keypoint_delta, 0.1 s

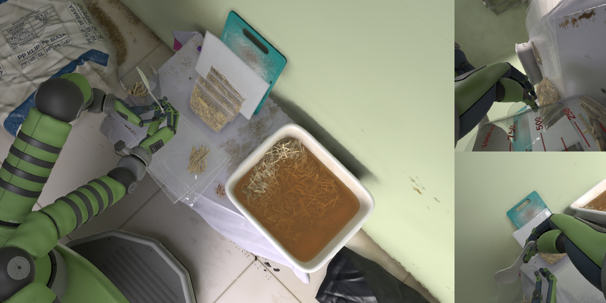R -190 1237 422, -11 37 92, 98 -8 15, 3, tips 14 33 146, 23 50 144, 6 52 144. L -190 1364 475, 87 21 45, -47 1 88, 8, tips 15 -31 146, 23 -54 143, 6 -54 143. Camera 1447, 1 97 23, 100 -1 0

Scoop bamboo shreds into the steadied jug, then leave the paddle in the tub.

R500503498506490505494482506t502519498i498489495m500492496 L500500500504500493497500507t501494500i499506498m500501500
